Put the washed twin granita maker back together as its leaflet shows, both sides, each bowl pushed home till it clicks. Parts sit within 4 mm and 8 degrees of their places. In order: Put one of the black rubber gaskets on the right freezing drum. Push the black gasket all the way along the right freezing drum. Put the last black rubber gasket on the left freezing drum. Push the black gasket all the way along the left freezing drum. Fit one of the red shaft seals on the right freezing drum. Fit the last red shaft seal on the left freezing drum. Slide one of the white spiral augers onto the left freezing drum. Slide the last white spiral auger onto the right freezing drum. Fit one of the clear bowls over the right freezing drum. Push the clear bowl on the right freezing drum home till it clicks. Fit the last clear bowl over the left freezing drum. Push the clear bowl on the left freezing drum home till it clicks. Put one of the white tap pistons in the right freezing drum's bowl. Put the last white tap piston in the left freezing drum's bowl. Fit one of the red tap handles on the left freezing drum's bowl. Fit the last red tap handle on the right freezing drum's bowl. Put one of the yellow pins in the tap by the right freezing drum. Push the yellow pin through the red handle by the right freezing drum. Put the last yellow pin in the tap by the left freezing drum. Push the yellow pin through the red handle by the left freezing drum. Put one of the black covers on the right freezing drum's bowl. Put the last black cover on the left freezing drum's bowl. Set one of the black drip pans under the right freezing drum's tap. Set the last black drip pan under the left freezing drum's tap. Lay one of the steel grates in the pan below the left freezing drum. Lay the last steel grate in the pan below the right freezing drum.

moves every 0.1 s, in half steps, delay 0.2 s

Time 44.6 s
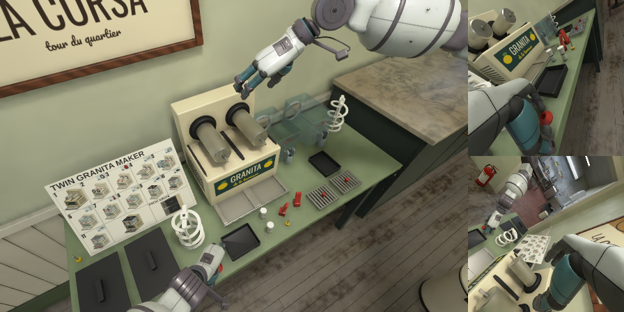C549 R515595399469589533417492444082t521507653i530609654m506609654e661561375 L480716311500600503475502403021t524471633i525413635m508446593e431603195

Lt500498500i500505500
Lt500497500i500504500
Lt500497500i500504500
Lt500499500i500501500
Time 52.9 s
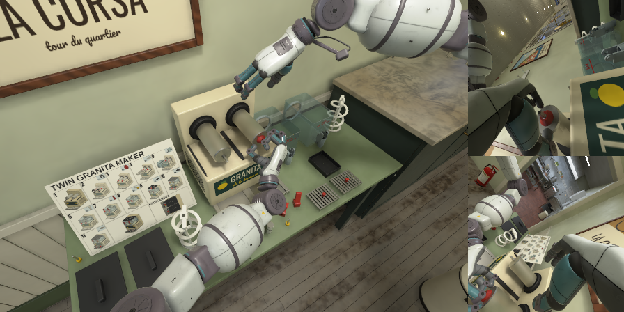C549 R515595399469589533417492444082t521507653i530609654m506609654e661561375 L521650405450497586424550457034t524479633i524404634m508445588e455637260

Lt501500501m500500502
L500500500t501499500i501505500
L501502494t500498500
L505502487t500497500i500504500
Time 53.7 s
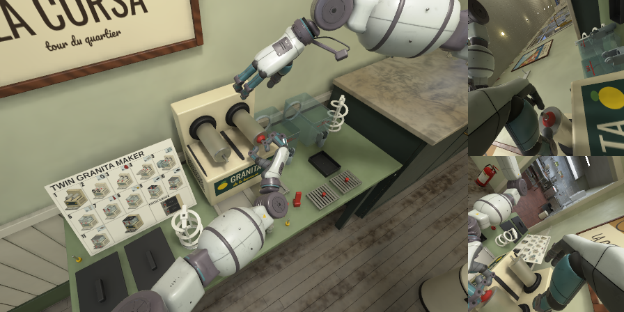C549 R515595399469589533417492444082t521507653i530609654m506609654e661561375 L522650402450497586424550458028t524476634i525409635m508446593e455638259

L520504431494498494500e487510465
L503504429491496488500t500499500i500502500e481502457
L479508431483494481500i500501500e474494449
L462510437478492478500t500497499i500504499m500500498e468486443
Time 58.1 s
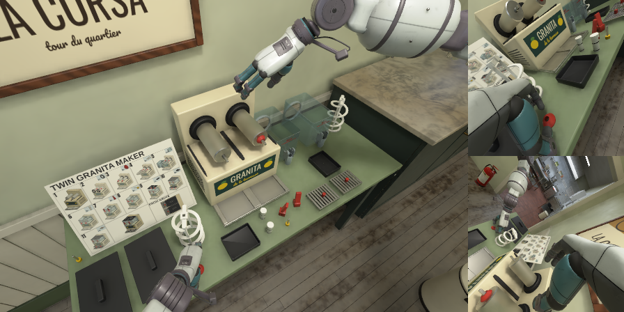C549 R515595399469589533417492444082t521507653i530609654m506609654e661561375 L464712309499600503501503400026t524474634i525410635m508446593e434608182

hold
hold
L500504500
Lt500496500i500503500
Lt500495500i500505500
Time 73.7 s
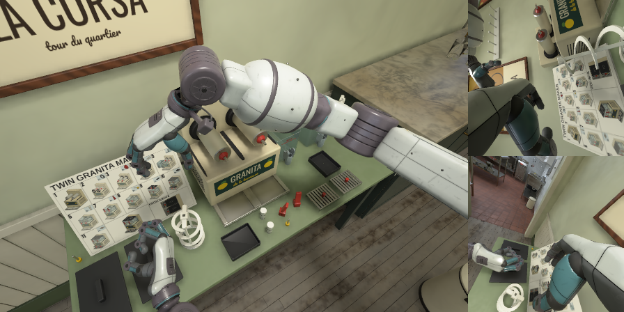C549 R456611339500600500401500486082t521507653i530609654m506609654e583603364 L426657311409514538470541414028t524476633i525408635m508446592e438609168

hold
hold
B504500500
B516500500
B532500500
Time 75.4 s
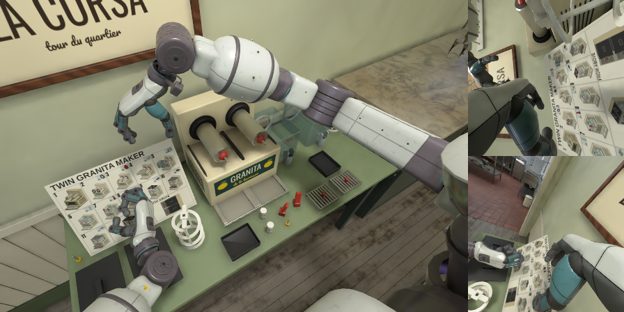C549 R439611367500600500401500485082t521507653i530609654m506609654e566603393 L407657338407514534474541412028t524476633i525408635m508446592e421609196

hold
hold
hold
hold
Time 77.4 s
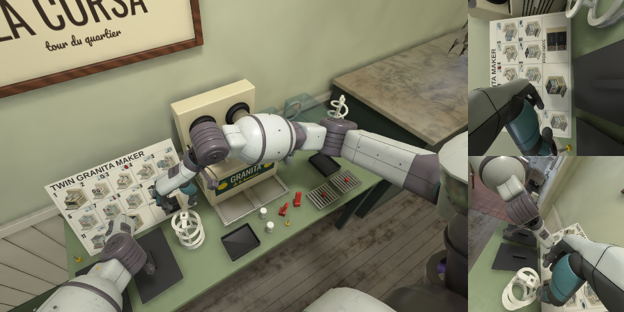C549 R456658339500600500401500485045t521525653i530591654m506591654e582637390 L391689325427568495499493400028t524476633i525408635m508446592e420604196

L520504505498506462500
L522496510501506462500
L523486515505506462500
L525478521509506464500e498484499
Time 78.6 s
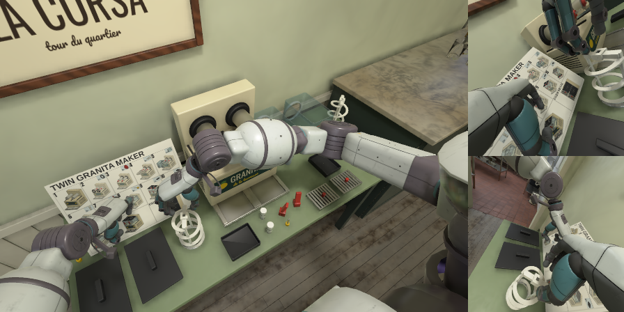C549 R457661338500600499401500485046t521525653i530591654m506591654e582638389 L406677336492598517485515402028t524476633i525408635m508446592e420597194

L485422531529496477500
L484424528528496479500
L488440521523496483500
L491456516519496487500
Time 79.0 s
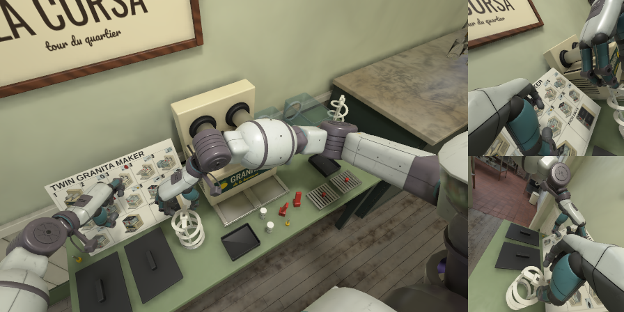C549 R457661338500600499401500485046t521525653i530591654m506591654e582638389 L405662343508594534490535407028t524476633i525408635m508446592e421597193

L495478509
hold
hold
hold
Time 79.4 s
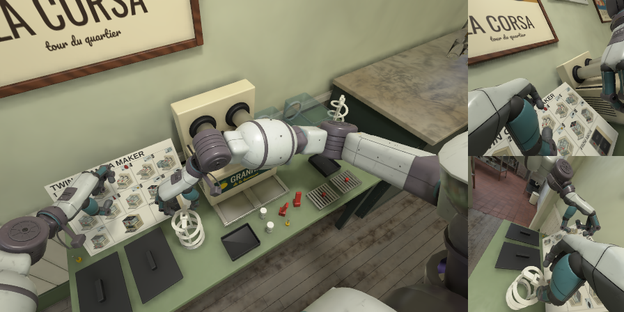C549 R457661338500600499401500485046t521525653i530591654m506591654e582638389 L403650347516586549497550413028t524476633i525408635m508446592e421597192

hold
hold
R499514502
R499530502500502500500e506508497
R499540502
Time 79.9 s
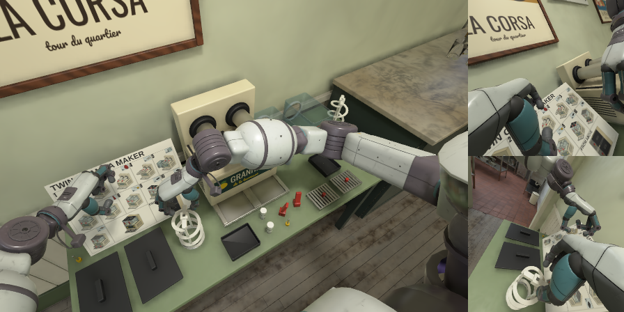C549 R457661338500600499401500485046t521525653i530591654m506591654e582638389 L403650348516586549497550413028t524476633i525408635m508446592e421597192

R499538502
R500532500
R500522500
hold
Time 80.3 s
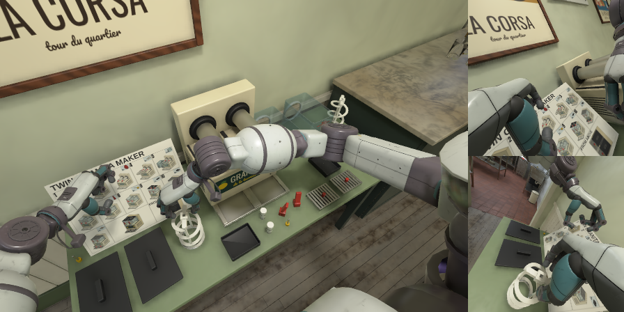C549 R457668338500600499401500486046t521525653i530591654m506591654e584641388 L403650348516586549497550413028t524476633i525408635m508446592e421597192

R500504500
R500500500
Rt500504500i500497500m500497500
Rt500505500i500496500m500495500
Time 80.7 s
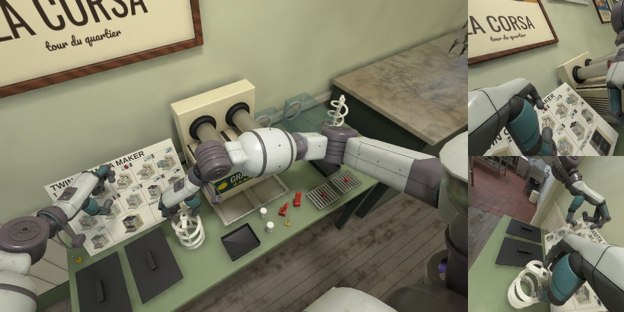C549 R457671338500600499401500486046t521525653i530591654m506591654e584643388 L403650348516586549497550413028t524476633i525408635m508446592e421597192

Rt500505500i500496500
Rt500504500i500496500m500495500
Rt500504500i500496500m500495500
Rt500504500i500496500m500495500
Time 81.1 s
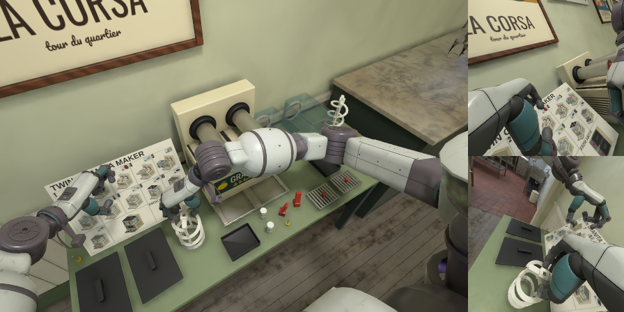C549 R457671338500600499401500486036t522530653i530587654m506587654e585643388 L403650348516586549497550413028t524476633i525408635m508446592e421597192

Rt500504500i500496500m500495500
Rt500504500i500496500m500495500
Rt500504500i500496500m500495500
Rt500505500i500496500m500495500
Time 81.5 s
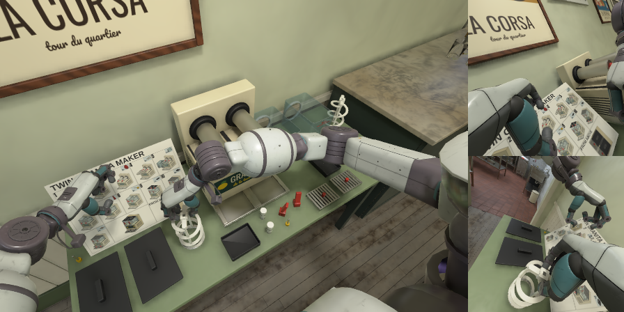C549 R457671338500600499401500486026t522535653i530582654m506580654e585643388 L403650348516586549497550413028t524476633i525408635m508446592e421597192

Rt500505500i500496500m500495500
Rt500499500i500501500m500495500
Rt500505498i500497499m500499499
Rt501516495i500491497m500497498
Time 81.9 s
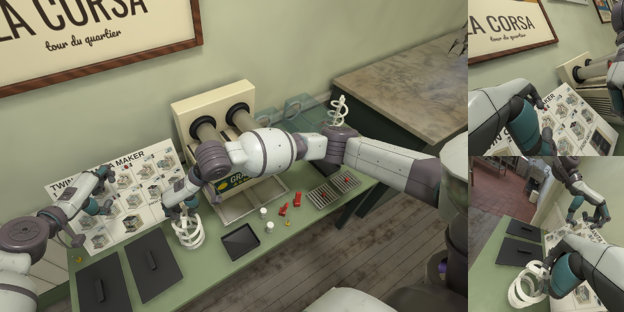C549 R457671338500600499401500486019t522538654i530579655m506575655e585643388 L403650348516586549497550413028t524476633i525408635m508446592e421597192

Rt502525492i500485496m500494497
Rt502526491i500484495m500492497
Ri499484495
hold
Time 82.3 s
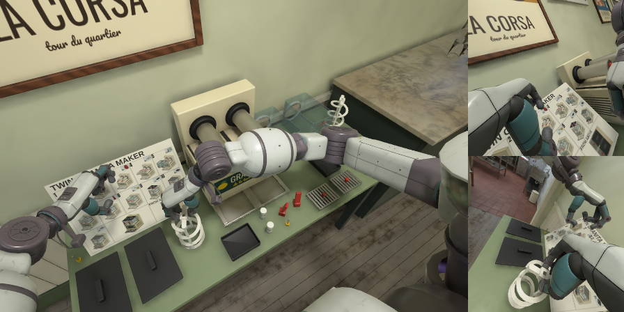C549 R457671338500600499401500486016t522540653i530578654m506574654e585643388 L403650348516586549497550413028t524476633i525408635m508446592e421597192

R500494500
R500482500
R500470500
R500462500
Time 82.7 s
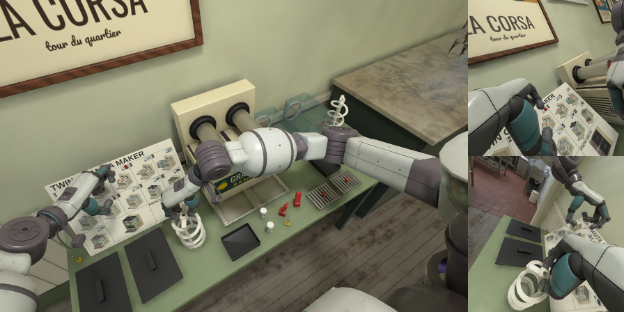C549 R457670338500600499401500486016t521540653i529579654m505574654e585643388 L403650348516586549497550413028t524476633i525408635m508446592e421597192

R500458500
R500460500
R500472500
hold
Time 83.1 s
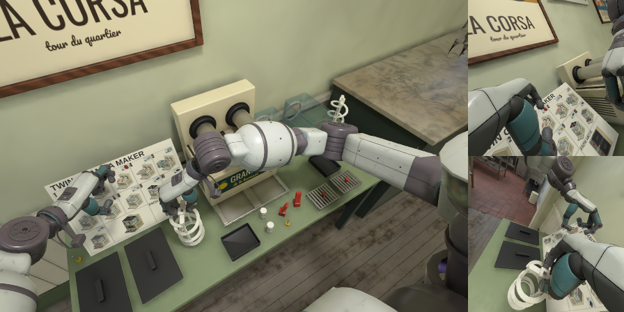C549 R457662338500600500401500486016t521540653i529579654m505574654e583639389 L403650348516586549497550413028t524476633i525408635m508446592e421597192

hold
hold
R513498493503504506500
R528496486507508513500
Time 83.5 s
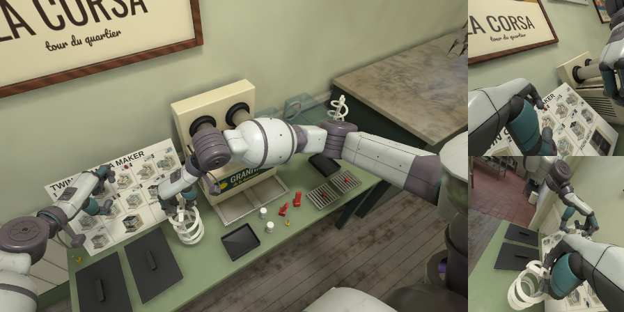C549 R457660338500600500401500486016t521540653i529579654m505574654e582638389 L403650348516586549497550413028t524476633i525408635m508446592e421597192

R546496480510512519500
R556496474513514526500e560534504
R560496472514516528500e565540498
R560496472514518528500e561548489
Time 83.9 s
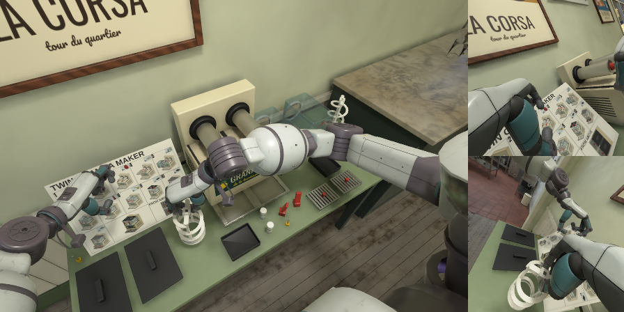C549 R463659335489599505401490492016t521540653i529579654m505574654e588641390 L403650348516586549497550413028t524476633i525408635m508446592e421597192

R560496472514518528500e556552481 L500500500
R561500470516518529500e555556476
R560498472517518528500
R557498472515516527500
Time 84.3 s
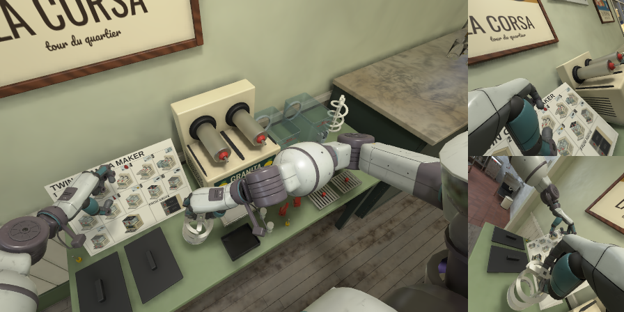C549 R475658330469594518405468503016t521540653i529579654m505574654e602651388 L403650348516586549497550413028t524476633i525408635m508446592e421597192

R555500476514516528500
R553500479516518529500
R551502483517518528500e551556455
R548502484517518528500e551550455
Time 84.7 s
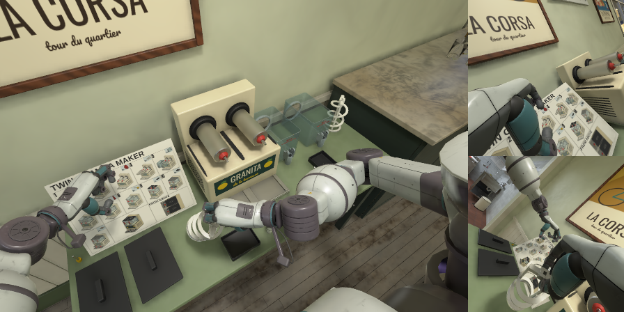C549 R487656325453583531415448511016t521540653i529579654m505574654e613663381 L403650348516586549497550413028t524476633i525408635m508446592e421597192

R545502489516518529500e554548453
R543502492516518529500t503524492i500483494m501491496e555544451
R542504494517518528500e553538454
R540502497517518528500e552532456
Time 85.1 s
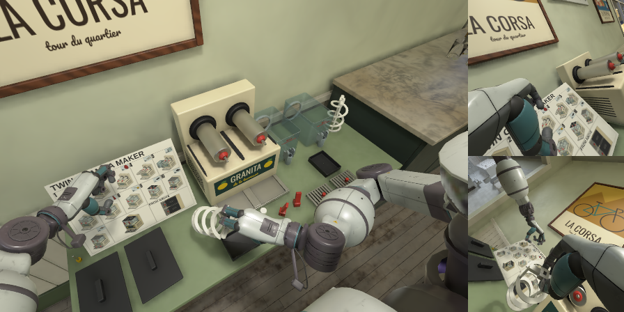C549 R497655323442567546430430515016t521540653i529579654m505574654e625674371 L403650348516586549497550413028t524476633i525408635m508446592e421597192

R538502501516518529500e549528458
R535504503516520529500e543522464
R533506507517520528500e536518468
R531504510517518528500e531514474
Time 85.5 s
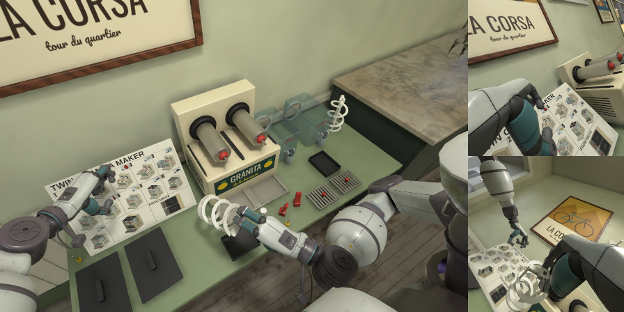C549 R506654324436549560449415515016t521540653i530578654m506574654e637681362 L403650348516586549497550413028t524476633i525408635m508446592e421597192

R530504512517518528500e523512479
R529504514517518530500e515510481
R527504513516518529500e508510482
R526504515516520529500e503510483
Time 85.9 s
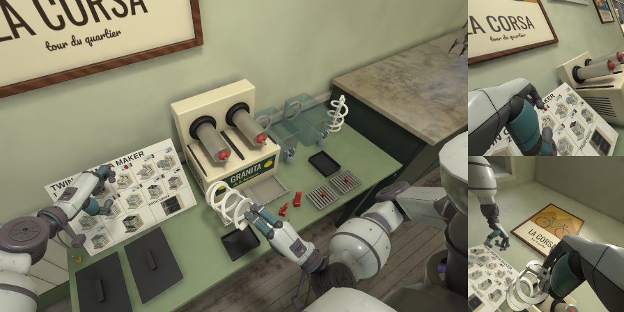C549 R513653326437528573470405511016t521540653i530578654m506574654e644684357 L403650348516586549497550413028t524476633i525408635m508446592e421597192

R522502522516520529500e495508488
R515504531515518527500e491506495
R496504548512514520500e483498509
R478502563507510513500e479490520
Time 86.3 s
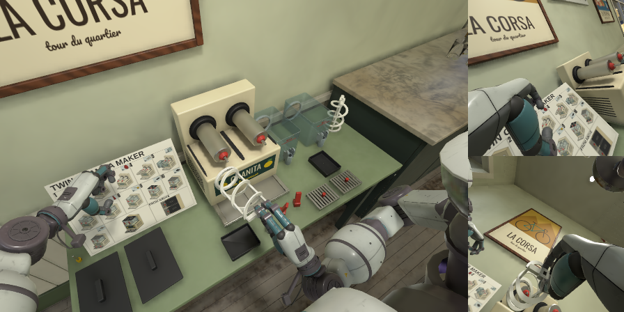C549 R519652330443506582493400503016t521540653i530578654m506574654e645686354 L403650348516586549497550413028t524476633i525408635m508446592e421597192

R471502564503506506500e480486523
R474502550e486488520
R485500526
hold
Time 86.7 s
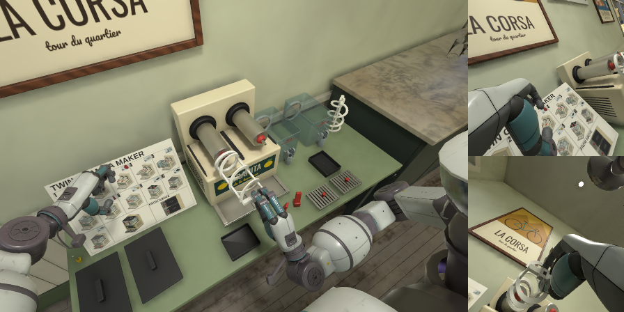C549 R515652341448498585501400499016t521540653i530578654m506574654e642684357 L403650348516586549497550413028t524476633i525408635m508446592e421597192

hold
hold
R494502506501502503500
R490504510504504505500
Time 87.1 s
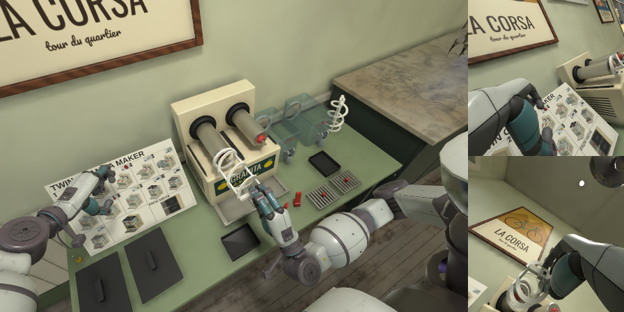C549 R514652345448498586501400499016t521540653i530578654m506574654e641683358 L403650348516586549497550413028t524476633i525408635m508446592e421597192

R488504514503502504500
R491502516
R493498517
R489498519
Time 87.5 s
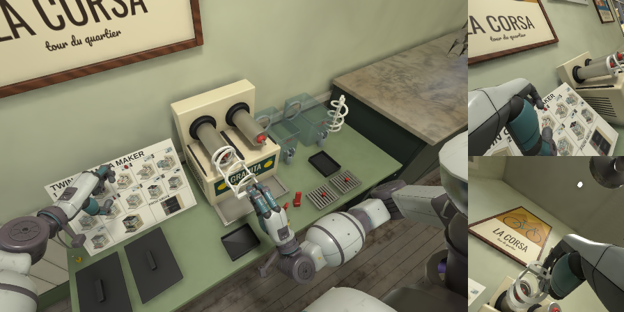C549 R512653347450496586503400497016t521540653i530578654m506574654e639684358 L403650348516586549497550413028t524476633i525408635m508446592e421597192

R481500530
R474500543e486488522
R472500551e484484525
R471500552e483484522
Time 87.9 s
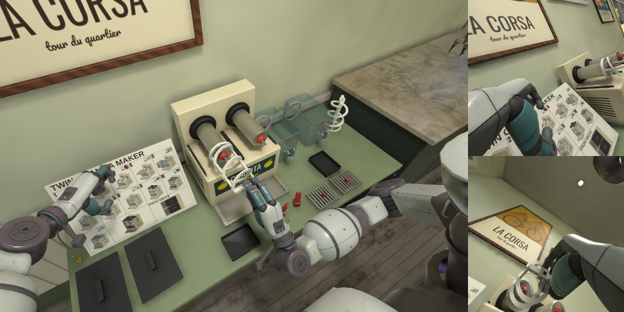C549 R509653352450496586503400497016t521540653i530578654m506574654e638683360 L403650348516586549497550413028t524476633i525408635m508446592e421597192

R470500554e485486519
R471500552t504523492m500491495e483486518
R471500552e483486518
R469498551e484486516
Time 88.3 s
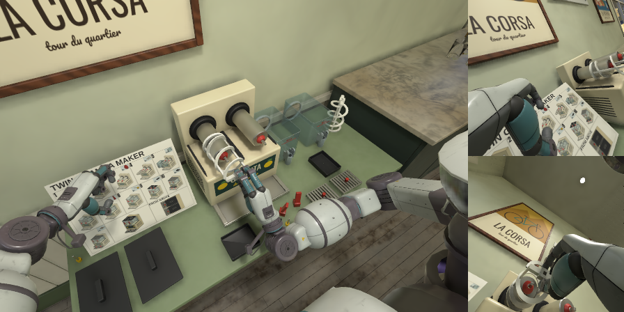C549 R502653364450496586504400497016t521540653i530578654m506574654e635680365 L403650348516586549497550413028t524476633i525408635m508446592e421597192

R475500541500500500500e486490513
R483498530
R490500517
R494500510
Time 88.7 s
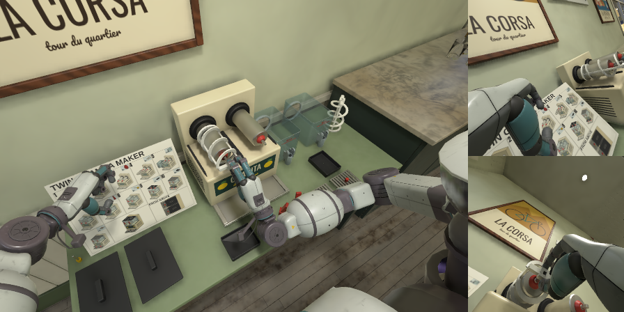C549 R496653373450496586504400497015t522540653i530578654m505574654e631677368 L403650348516586549497550413028t524476633i525408635m508446592e421597192

R495500509
R495498509
R494500510
R493500512
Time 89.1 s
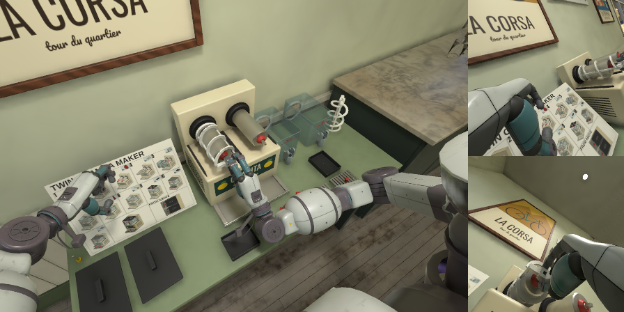C549 R495653376450496586504400497015t522540653i530578654m505574654e631676369 L403650348516586549497550413028t524476633i525408635m508446592e421597192

R492500514
R492500514
hold
hold
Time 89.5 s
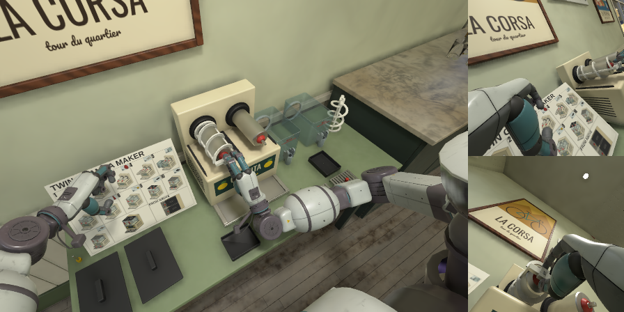C549 R493653379450496586504400497015t522540653i530578654m505574654e630676370 L403650348516586549497550413028t524476633i525408635m508446592e421597192

hold
hold
hold
hold
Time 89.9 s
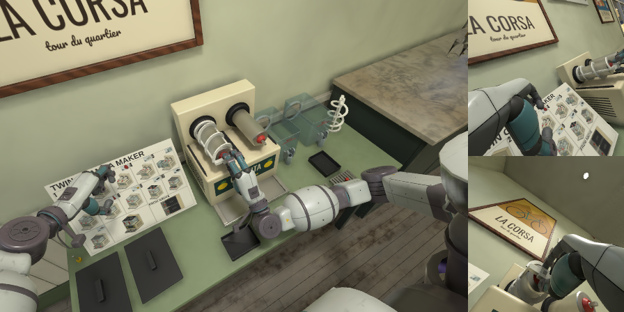C549 R493653379450496586504400497015t522540653i530578654m505574654e629676370 L403650348516586549497550413028t524476633i525408635m508446592e421597192

Rt501516495i500488496m501494497
Rt500505499i500496499m500498499
Rt500499500i500501500m500501500
hold
